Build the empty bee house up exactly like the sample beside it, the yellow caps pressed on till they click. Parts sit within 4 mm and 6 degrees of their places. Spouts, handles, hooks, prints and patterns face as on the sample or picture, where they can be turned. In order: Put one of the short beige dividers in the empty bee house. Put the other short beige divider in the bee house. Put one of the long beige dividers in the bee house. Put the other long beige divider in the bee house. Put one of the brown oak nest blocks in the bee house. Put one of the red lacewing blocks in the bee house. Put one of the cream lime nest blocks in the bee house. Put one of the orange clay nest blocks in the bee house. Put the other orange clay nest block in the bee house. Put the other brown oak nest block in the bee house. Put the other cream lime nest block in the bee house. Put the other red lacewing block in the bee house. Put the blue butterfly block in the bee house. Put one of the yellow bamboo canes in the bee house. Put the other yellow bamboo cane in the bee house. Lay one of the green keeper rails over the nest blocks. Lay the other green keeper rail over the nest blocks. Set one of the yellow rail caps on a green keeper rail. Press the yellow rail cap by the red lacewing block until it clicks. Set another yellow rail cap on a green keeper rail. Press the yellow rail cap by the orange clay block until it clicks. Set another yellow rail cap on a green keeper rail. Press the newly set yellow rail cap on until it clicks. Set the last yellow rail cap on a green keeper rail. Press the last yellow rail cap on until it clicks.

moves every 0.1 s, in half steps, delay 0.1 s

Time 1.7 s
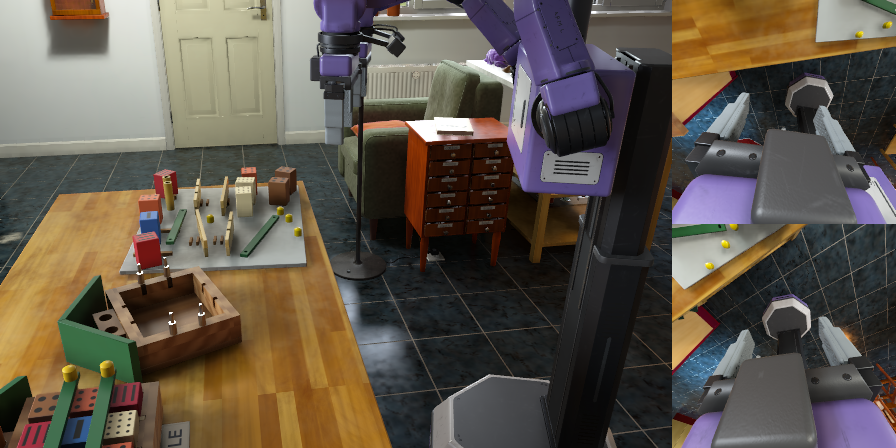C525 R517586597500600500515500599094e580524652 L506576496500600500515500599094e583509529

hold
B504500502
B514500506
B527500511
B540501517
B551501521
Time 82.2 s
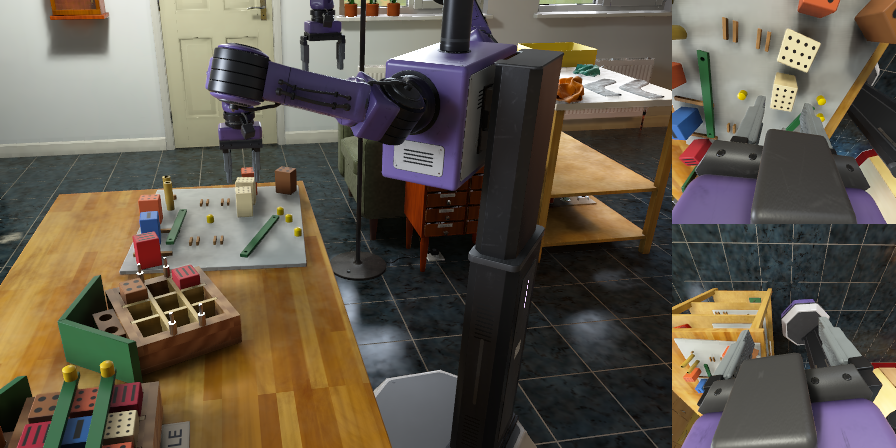C525 R495586690500600500593500536094e579527686 L451630581500600500598500517051e465553502

L498548499
L499544498
L500534500
L500520500
hold
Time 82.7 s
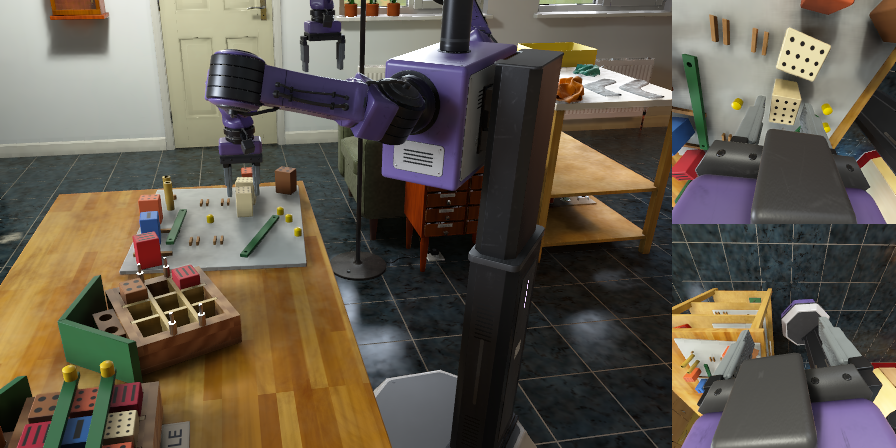C525 R495586690500600500593500536094e579527686 L450639581500600500599500516051e464556503

hold
L502500499500500500480
hold
hold
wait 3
L500488500
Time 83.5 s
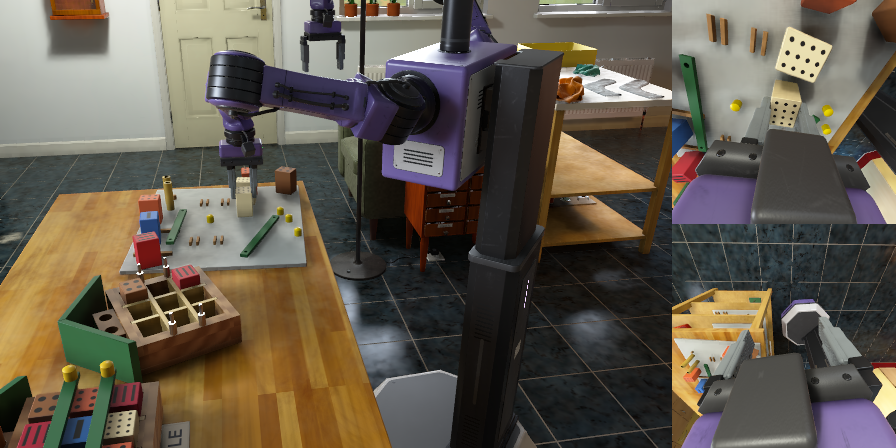C525 R495586690500600500593500536094e579527686 L451639581500600500599500516036e464556503

L500474500
L499446496500498500500e510488483
L499424488
L498406463500494500500
L498404434500492500500
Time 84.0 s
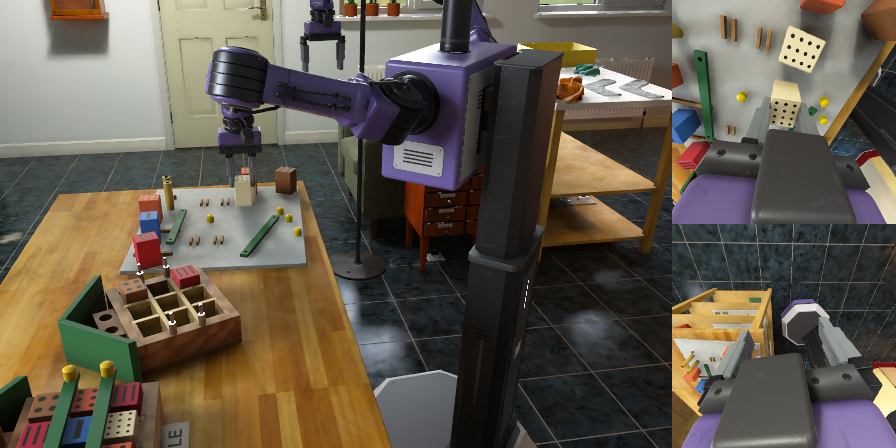C525 R495586690500600500593500536094e579527686 L450628579500600500598500518036e467553499

L497416403500490500500
L497436382499488498500
L495458368498488499500
L496476362498486499500
L496488362498486499500
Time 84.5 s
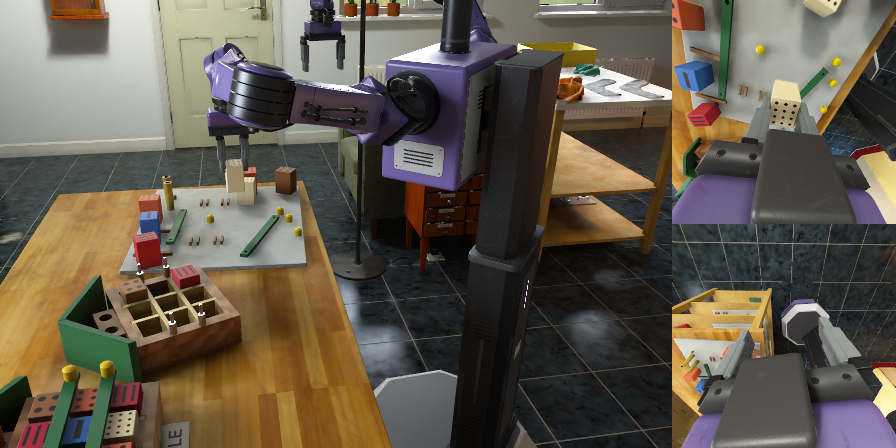C525 R495586690500600500593500536094e579527686 L449614555500600501597500526036e479560476

L496496362498484499500
L495500360498484499500e582626437
L495502358498484501500e586616452
L495502358498484501500e589596462
L495502358496484501500e585574471
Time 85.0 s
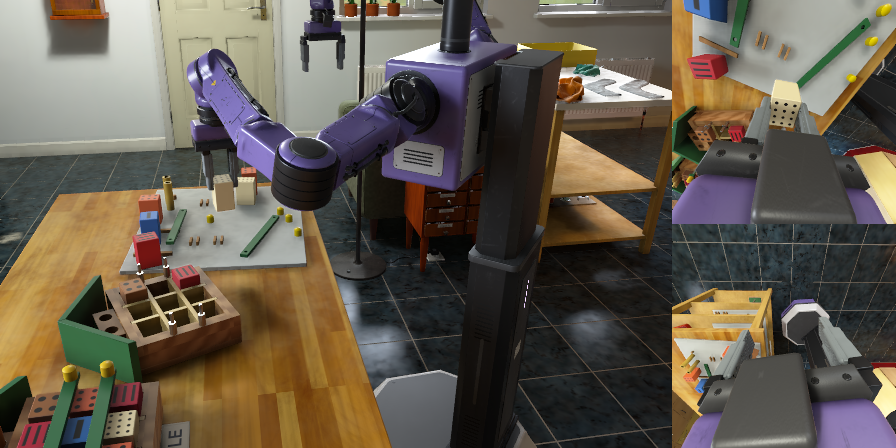C525 R495586690500600500593500536094e579527686 L448614526500600501593500537036e497586462

L495502358496484499500e585542471
L495502358498484499500e580516475
L494500356498484499500e582498472
L494500356498484499500e574488477
L496502362498486501500e567482481
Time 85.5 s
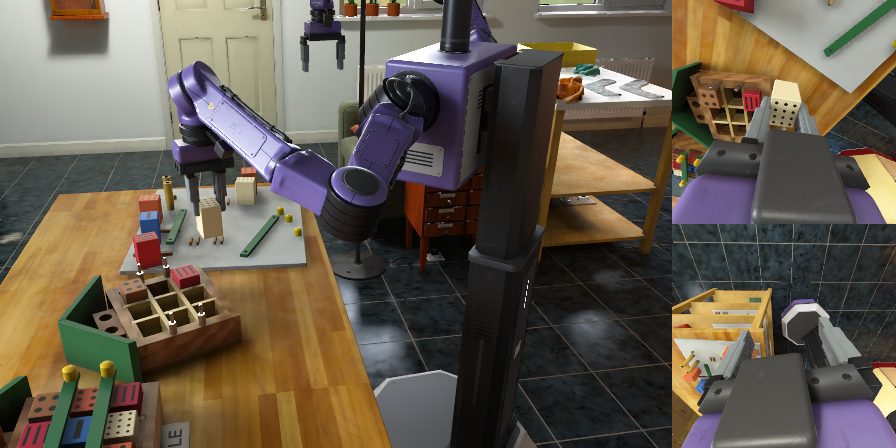C525 R495586690500600500593500536094e579527686 L447614496500600501588499547036e514591457

L496504370498490501500e554484486
L497508388498492501500e545484489
L497512409498494501500
L497516438
L498518463498498501500
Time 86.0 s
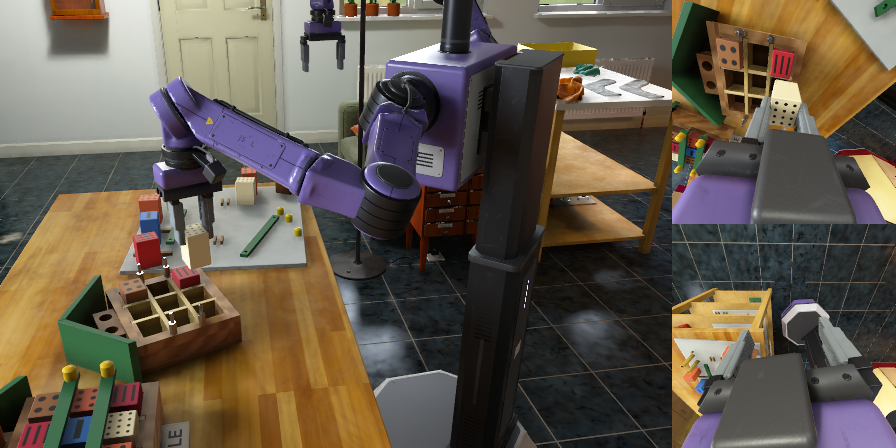C525 R495586690500600500593500536094e579527685 L446616474500600501585500552036e523589455

hold
hold
hold
hold
L502512499
L502524499
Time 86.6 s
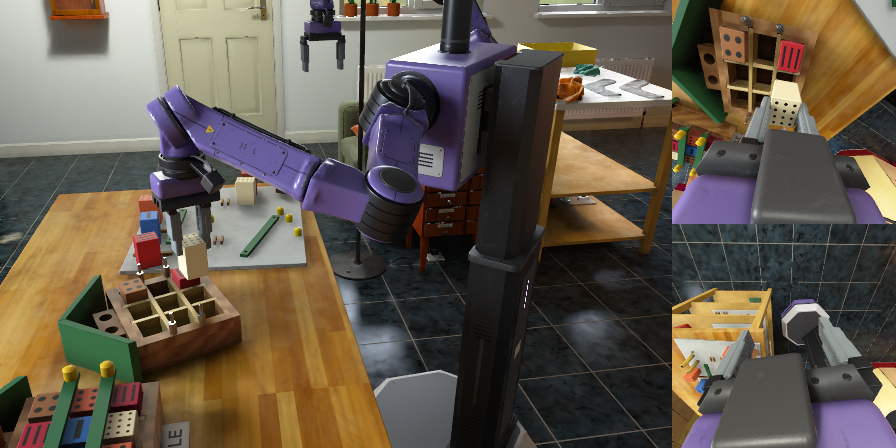C525 R495586690500600500593500536094e579527685 L446618472500600500585500553036e524590455

L502542499
L502554499
L502556499500498500500
L500550500
L501542502
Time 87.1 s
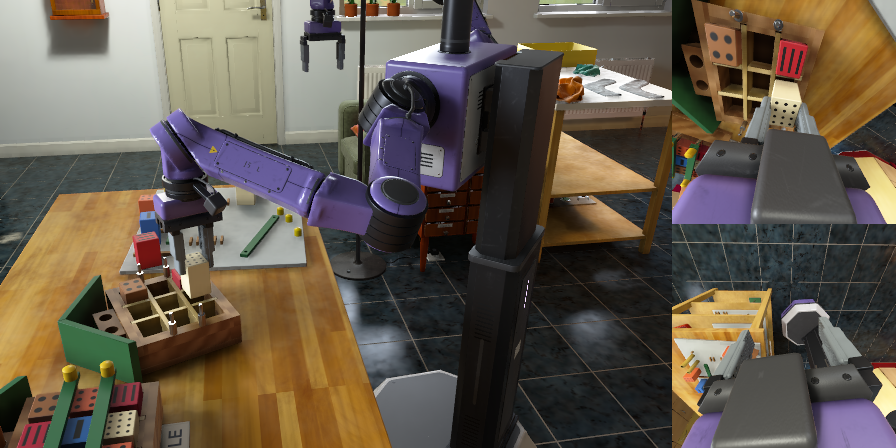C525 R495586690500600500593500536094e579527685 L447628471500600500585500553036e526595457

L500540500e505526509
L500538500e505528511
L500538500
L500534500
L500528500
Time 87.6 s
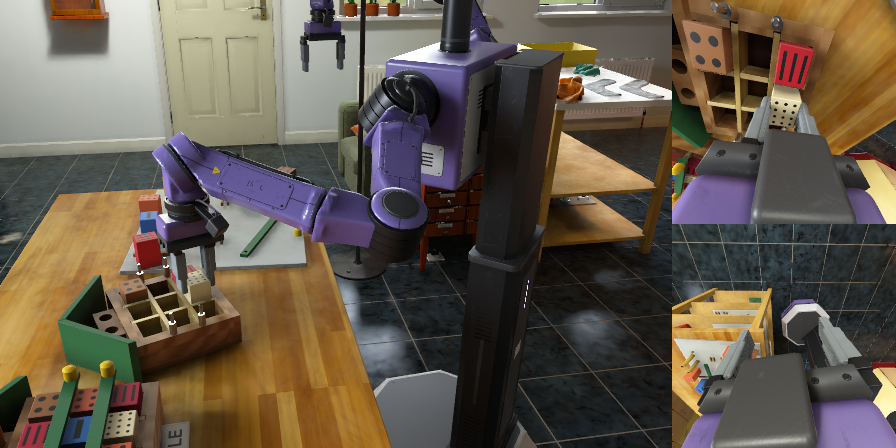C525 R495586690500600500593500536094e579527686 L446637471500600500585500553036e527601458

L502518499
hold
hold
hold
hold
L500502500502500499510
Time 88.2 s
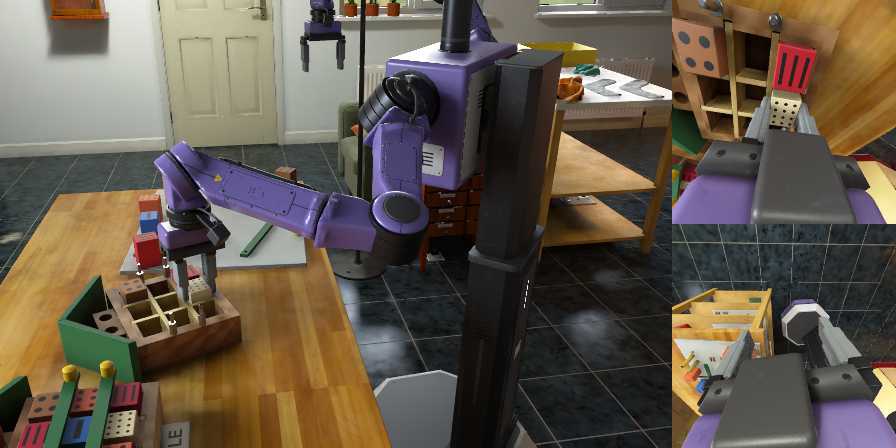C525 R495586690500600500593500536094e579527686 L447639471500600500585500553036e528602459

L500502500502500499507
hold
hold
L500492500
L500482500
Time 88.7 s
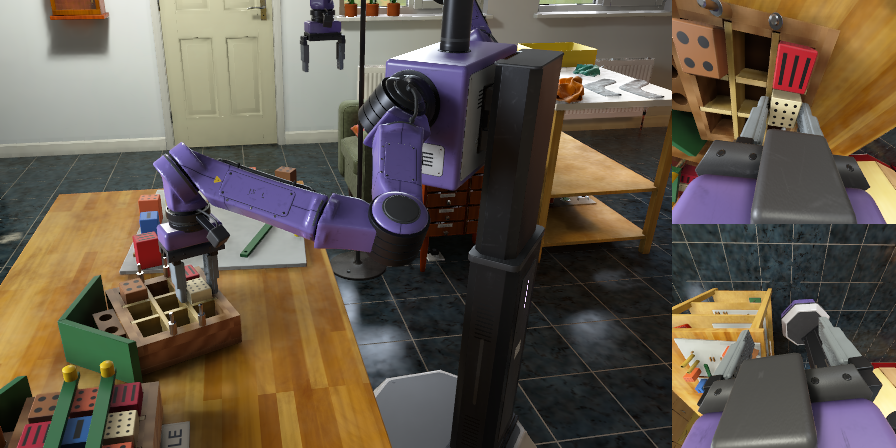C525 R495586690500600500593500536094e579527686 L447639471500600501585499553043e528602459

L500464508
L500444523500502500500
L502438551e480460487
L503444589500506500500e470460490
L503460620500508500500e459464493
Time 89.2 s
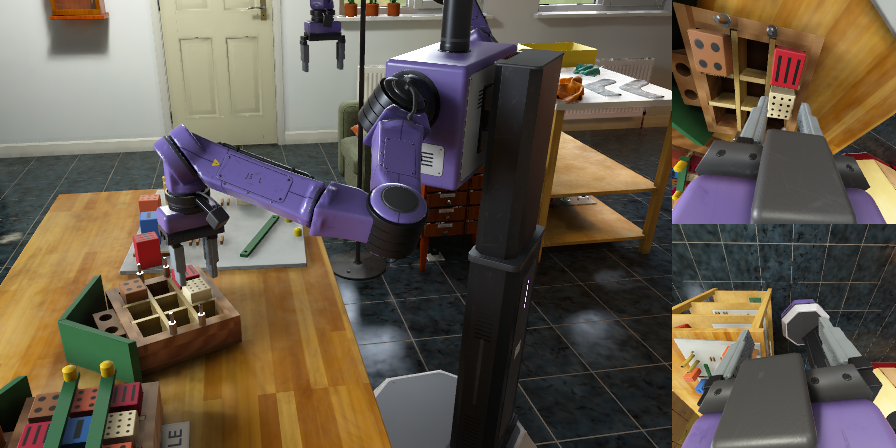C525 R495586690500600500593500536094e579527686 L447630476500600501585500553043e525595457

L503474634500510500500e446464499
L503486641499510498509e436466502
L503492643500510500500
L503498643500512500500
L504500644502512499500
